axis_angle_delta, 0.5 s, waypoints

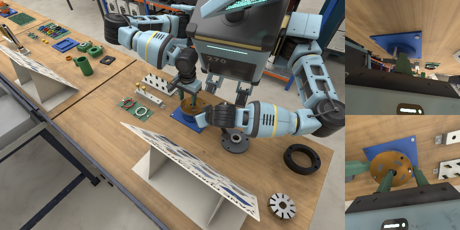R 370 -94 900, 0 1 -100, -20 -98 -1, 54. L 418 -12 876, -42 -52 -75, 78 -63 0, 0. Base. Camera 907 148 1522, -54 -33 -77, -45 89 -7

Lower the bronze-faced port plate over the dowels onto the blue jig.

right position: 0.2 -4.8 6.5; rotation: 0.88 -0.12 -0.46 0.4; gripper: 5.4
left position: 0.0 -0.1 -0.5; rotation: -0.93 0.33 -0.17 0.2
base: 0.0 0.0 0.0
